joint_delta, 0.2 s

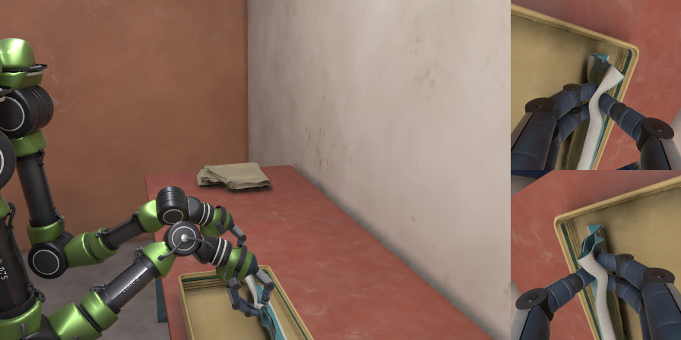R joints -19 1 119 -30 -60 -151, 585 -125 928, 45 -6 -89, -88 15 -45, 0, tips 0 -7 142, 12 10 145, -12 8 145. L joints -18 1 120 -30 -60 -151, 583 136 927, 45 6 -89, 88 17 45, 0, tips 0 9 145, 12 -6 147, -12 -5 148. Torso joints 588. Base. Camera 332 -1122 1539, 23 93 -28, 97 -24 0

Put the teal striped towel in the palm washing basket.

R495489502485510517500t500516491i500485493m500487494 L496487502485519513500t500476487i500519490m500520489
